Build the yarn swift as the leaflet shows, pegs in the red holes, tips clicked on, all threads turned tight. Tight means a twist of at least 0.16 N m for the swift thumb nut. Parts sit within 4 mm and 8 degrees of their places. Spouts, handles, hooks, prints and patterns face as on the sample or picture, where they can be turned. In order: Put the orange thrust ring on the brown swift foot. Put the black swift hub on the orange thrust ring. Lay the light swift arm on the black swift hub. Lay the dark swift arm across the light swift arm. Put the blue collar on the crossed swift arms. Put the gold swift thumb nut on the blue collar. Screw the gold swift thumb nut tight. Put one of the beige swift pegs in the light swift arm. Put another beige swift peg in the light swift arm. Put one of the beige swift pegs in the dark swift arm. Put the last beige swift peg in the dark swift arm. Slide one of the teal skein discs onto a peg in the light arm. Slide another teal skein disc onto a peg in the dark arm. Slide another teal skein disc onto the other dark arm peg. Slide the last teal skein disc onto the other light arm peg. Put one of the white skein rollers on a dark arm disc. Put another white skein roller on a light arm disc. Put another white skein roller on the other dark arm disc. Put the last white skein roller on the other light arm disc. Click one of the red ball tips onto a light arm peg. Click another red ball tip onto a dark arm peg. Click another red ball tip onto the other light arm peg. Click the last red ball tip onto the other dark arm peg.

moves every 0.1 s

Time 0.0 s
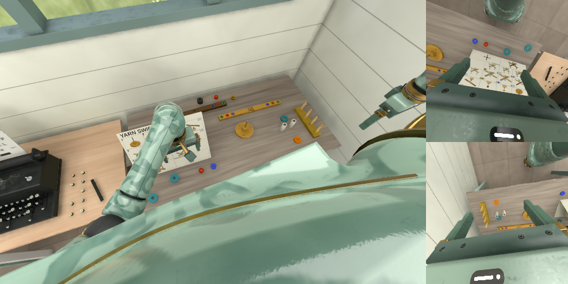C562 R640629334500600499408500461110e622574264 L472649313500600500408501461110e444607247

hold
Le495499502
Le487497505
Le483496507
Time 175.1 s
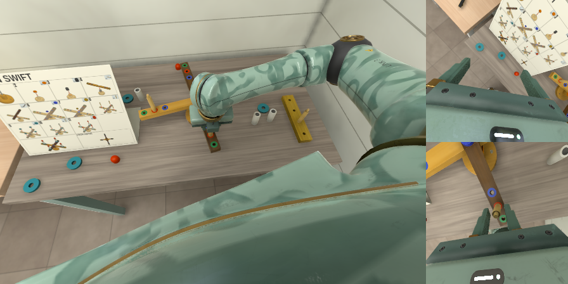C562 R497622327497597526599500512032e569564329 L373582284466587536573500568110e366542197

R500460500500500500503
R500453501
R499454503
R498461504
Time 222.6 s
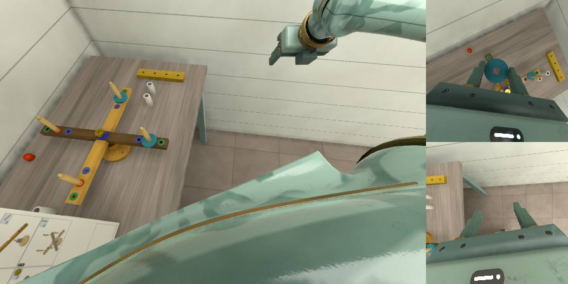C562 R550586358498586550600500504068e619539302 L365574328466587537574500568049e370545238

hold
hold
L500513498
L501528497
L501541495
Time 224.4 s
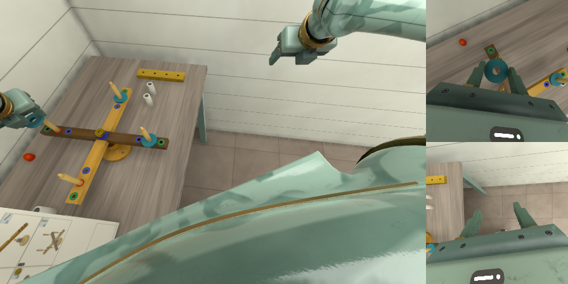C562 R550586358498586550600500504068e618539302 L363611327467587537574500568049e372561235

L486503520500500501500
L491505513
L496507505
L499509500500500500500
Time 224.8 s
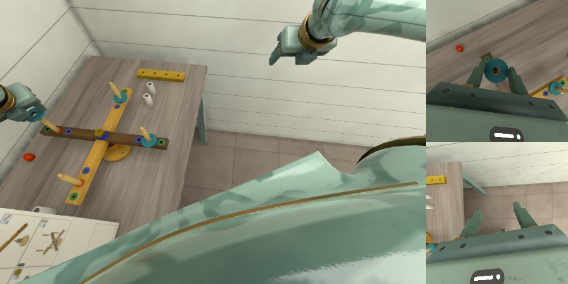C562 R550586358498586550600500504068e618539302 L359613333466587537574500568049e375562240

L500510499
L500510499
L501511500
L501516499
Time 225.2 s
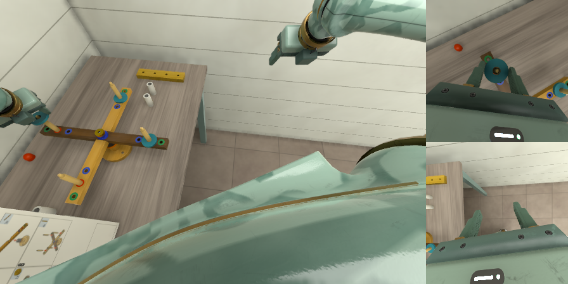C562 R550586358498586550600500504068e618539302 L359618333466587537574500568049e376564240

L500523499
L500528499
L500531498
L501527499
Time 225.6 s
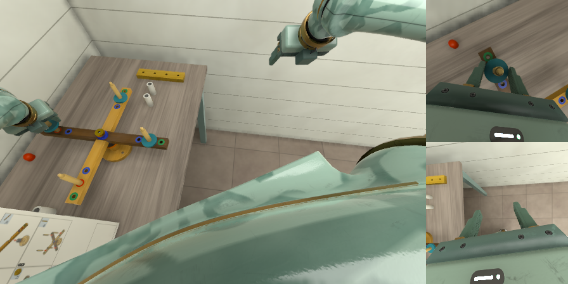C562 R550586358498586550600500504068e618539302 L359629333466587536574500568049e378568241

L501519499
L500509499
hold
hold
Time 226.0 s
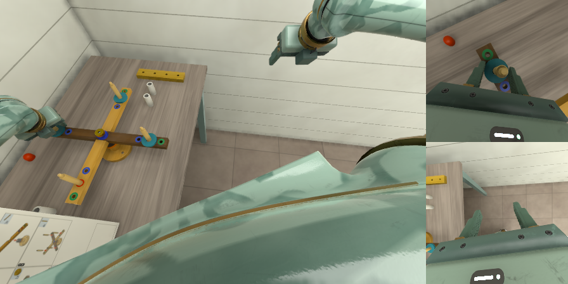C562 R550586358498586550600500504068e618539302 L359635333466587537574500568049e379570242

hold
hold
L501499500500500500519
hold
hold
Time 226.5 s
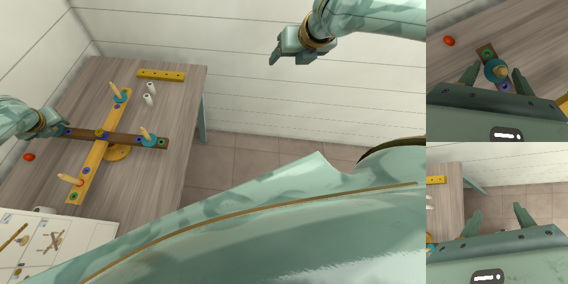C562 R550586358498586550600500504068e618539302 L360635333466587537574500568068e379570242

hold
L500497499
L500486499
L499473500
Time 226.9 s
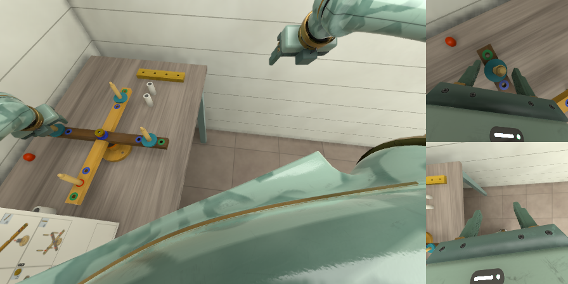C562 R550586358498586550600500504068e618539302 L360630332466587537574500568068e378570241

L500460500
L500453497
L500460485499503499500
L499474471498505498500
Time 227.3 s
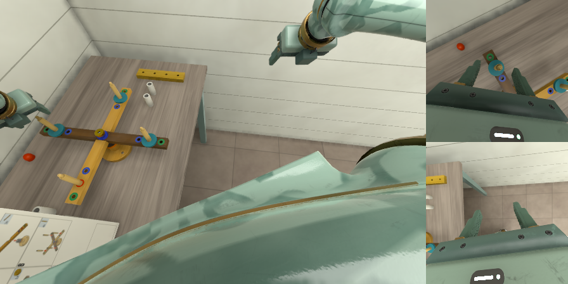C562 R550586358498587550600500504068e618539302 L359614328468587537575500566068e374563237

L498494457497507498500
L498509449496509497500
L499518446496509497500
L499520446496509497500
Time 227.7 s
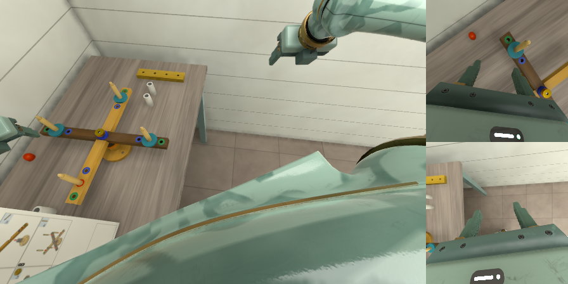C562 R550586358498586550600500504068e619539302 L359617307475590536583501556068e368559218

L499522446496509497500
L498522447496509497500
L498522447495509497500
L498522448495509498500
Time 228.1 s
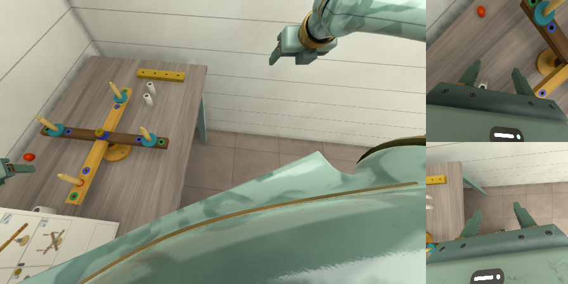C562 R550586358498586550600500504068e619539302 L358627285483593534590500544068e367552200

L499524448496508498500
L499525448496508498500
L498527450495509498500
L498529453495509498500
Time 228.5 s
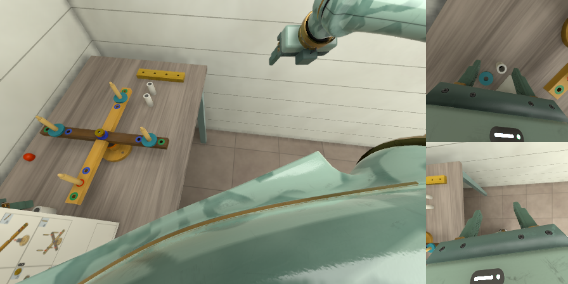C562 R550586358498586550600500504068e618539302 L357638263489595529595501532068e368545188

L499533457496508498500
L499536463496508499500
L499534476497506499500
L500529488498504499500
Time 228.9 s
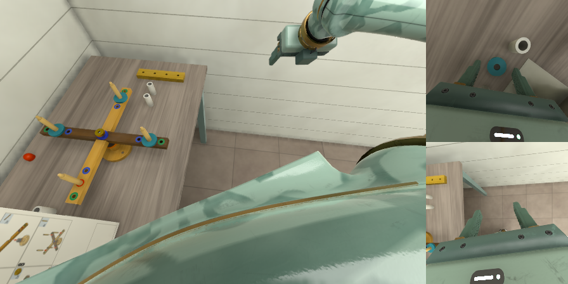C562 R550586358498586550600500504068e618539302 L357653250494596526597500523068e369546187

L500516496
L500505499
hold
hold
hold
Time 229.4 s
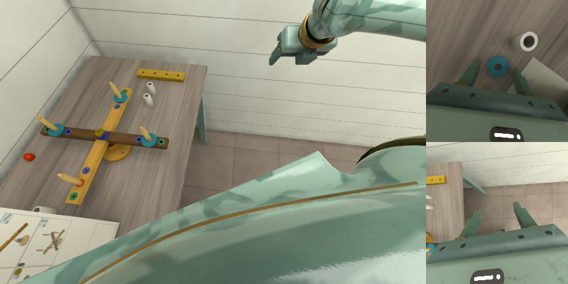C562 R550586358498586550600500504068e618539302 L357656249494597525598500522068e369548188

hold
hold
L500499501
hold
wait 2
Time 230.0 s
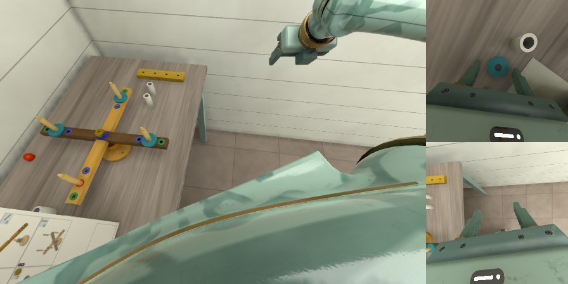C562 R550586358498586550600500504068e618539302 L357655250494597525598500522068e369548188

L503506500
L505513500
L504515500
L501513499
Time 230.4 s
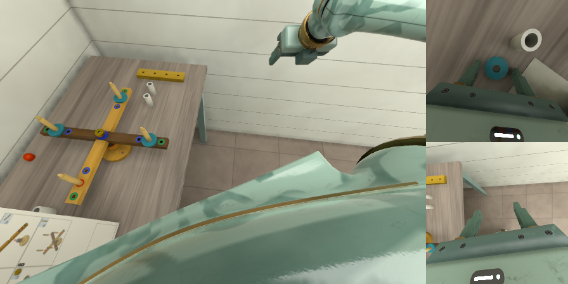C562 R550586358498586550600500504068e618539302 L358660250494597525598500522068e369551189

L500508499
hold
hold
L500500500499501500460
L500500500499501500460
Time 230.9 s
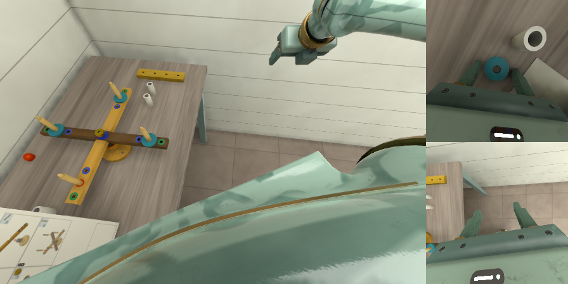C562 R550586358498586550600500504068e618539302 L358662250495597525598500521064e369553190

L500500500500500501460
L500500500501499501490
L501500500500500500490
L501500500500500500490
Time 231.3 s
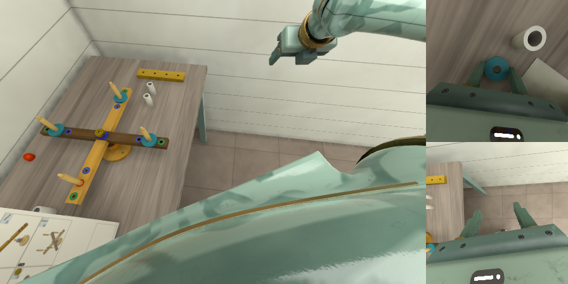C562 R550586358498586550600500504068e618539302 L358662250494597525598500521050e369553190

L500500500500500500500
hold
hold
hold
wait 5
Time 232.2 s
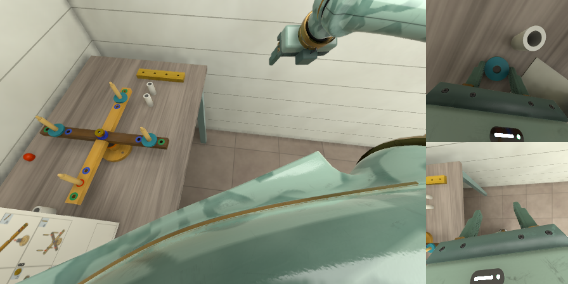C562 R550586358498586550600500504068e618539302 L358662250494597525598500521050e369553190

L498489500500498500500
L496476500500495500500
L493463501500491500500
L491455502500488500500
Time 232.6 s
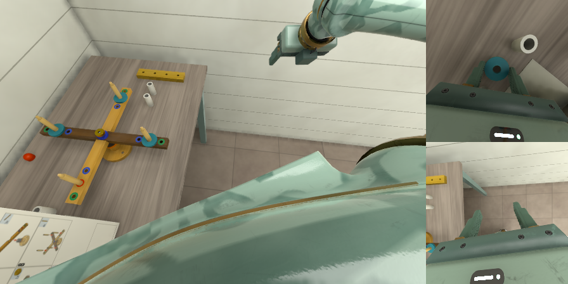C562 R550586358498586550600500504068e619539302 L356653250492597524596501529050e369547187

L488451503500486500500
L488451504500485500500
L490450507500485500500
L495451510500486500500
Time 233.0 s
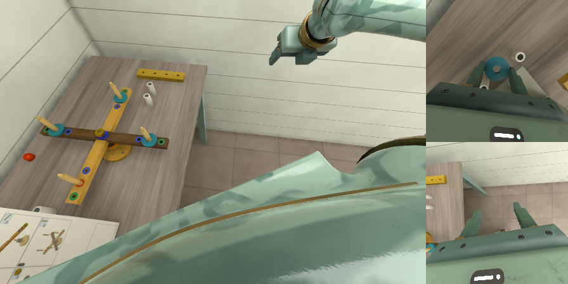C562 R550586358498586550600500504068e618539302 L352634251487597522589501546050e370536182

L502452515500486500500
L509455520500486500500e500500498
L516458524500485500500
L521462527500485500500
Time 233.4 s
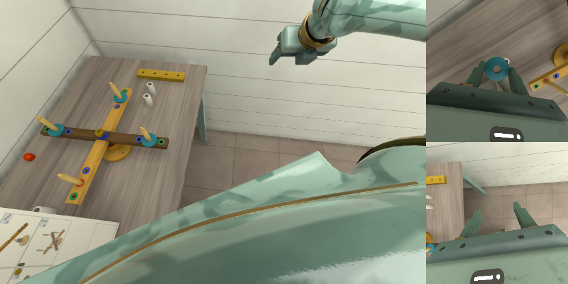C562 R550586358498586550600500504068e618539302 L354614258483597520577501564050e370534181

L525467529500485500500
L527470530501486500500
L528471530500486500500
L528472529500486500500
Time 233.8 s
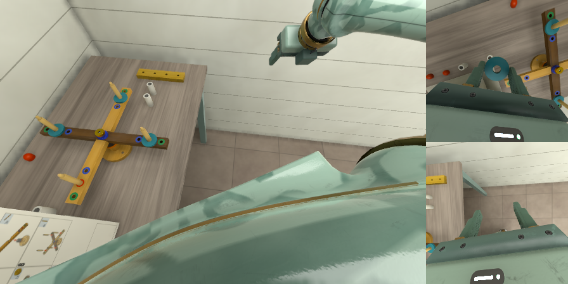C562 R550586358498586550600500504068e618539302 L366598272479597515559500581050e367542192

L525476527500487500500
L520482522500489500500
L511490512
L504497503500498500500
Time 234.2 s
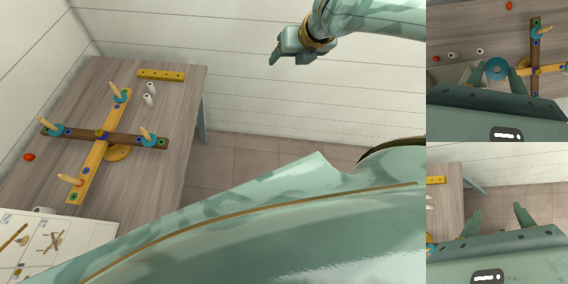C562 R550586357498586550600500504068e618539302 L375590281477596512547501588050e365548206

hold
hold
L500500500
hold
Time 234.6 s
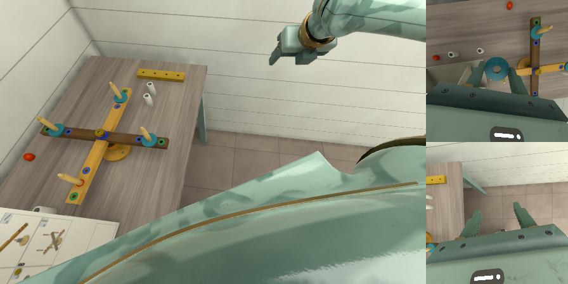C562 R550586358498586550600500504068e618539302 L375590281477597512546500589050e365548207

B501499501
B504495505
B508489511
B512483518
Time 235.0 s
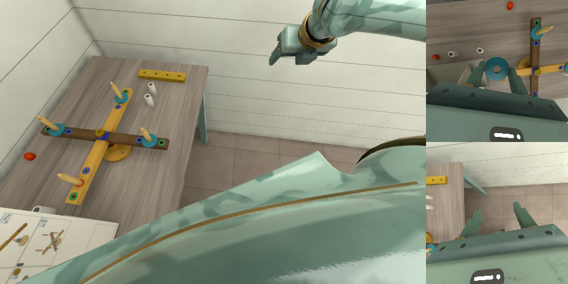C562 R550586358498586550600500504068e619539303 L375590282477597512546500589050e366548207

B516477524
B520472528
B524468533
B527464537
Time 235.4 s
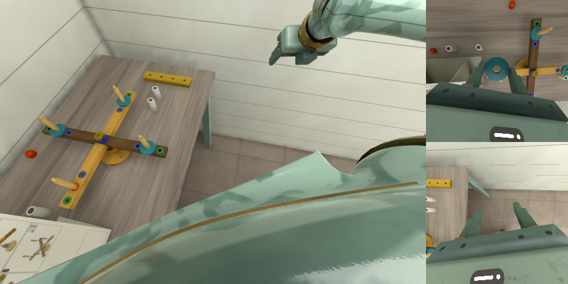C562 R550586358498586550600500504068e618539303 L375590282477597512546500589050e365548207

B529461541
B531458543
B532457545
B534456546
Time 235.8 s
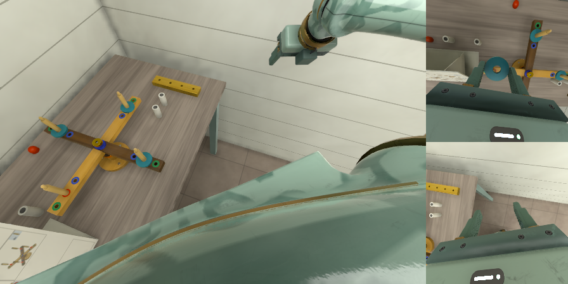C562 R550586358498586550600500504068e618539302 L375590281477597512546500589050e365548207

B534456547
B534455547
B532457545
B531459542
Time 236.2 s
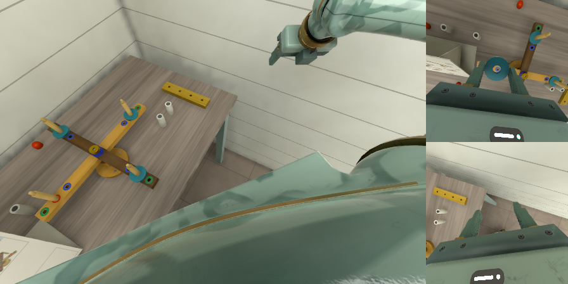C562 R550586357498587550600500504068e618539302 L375590281477597512546501589050e365548206

B529461540
B526465536
B523470532
B519474527
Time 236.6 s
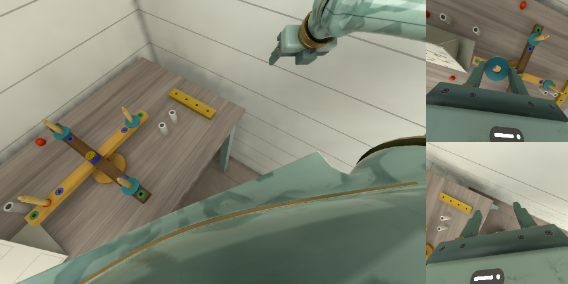C562 R550586357498587550600500504068e618539302 L375590281477597512546501589050e365548206

B515479522
B511484516
B507490510
hold
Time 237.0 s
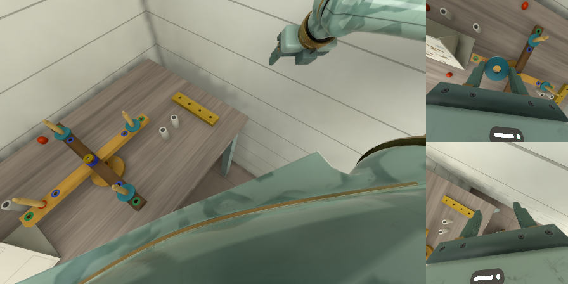C562 R550586357498587550600500504068e618539302 L375590281477597512546501589050e365548206

hold
hold
L503507493500498500500
L507516488500496500500
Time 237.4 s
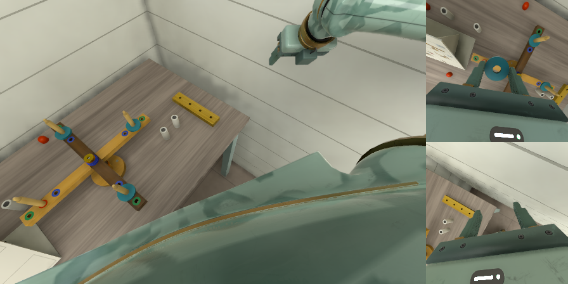C562 R550586358498586550600500504068e619539302 L375591280477597511545500589050e365548206

L510524481500495500500
L512528477500494500500
L513530475500493499500
L512529477500493499500
